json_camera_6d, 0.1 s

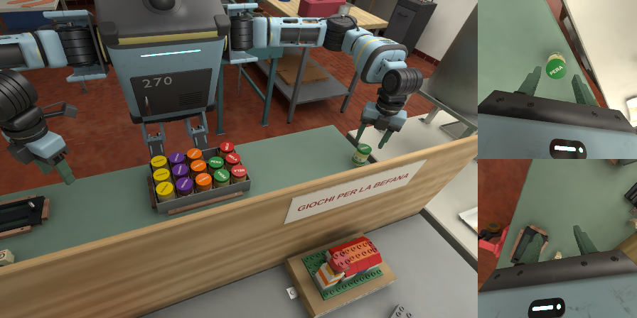R -422 34 600, -6 70 71, 91 33 -25, 61. L 421 -58 832, -5 70 71, 91 33 -26, 61. Base. Camera 631, 6 -70 -72
{"right": {"position": [-0.422, 0.034, 0.600], "rotation": [0.407, -0.634, 0.657, 0.911, 0.328, -0.249], "gripper": 0.061}, "left": {"position": [0.421, -0.058, 0.832], "rotation": [0.414, -0.631, 0.656, 0.909, 0.327, -0.259], "gripper": 0.061}, "base": [0.000, 0.000, 0.000]}

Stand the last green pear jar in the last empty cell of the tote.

{"right": {"position": [-0.422, 0.034, 0.600], "rotation": [0.407, -0.634, 0.657, 0.911, 0.328, -0.249], "gripper": 0.061}, "left": {"position": [0.419, -0.056, 0.833], "rotation": [0.414, -0.631, 0.656, 0.909, 0.327, -0.259], "gripper": 0.061}, "base": [0.000, 0.000, 0.000]}
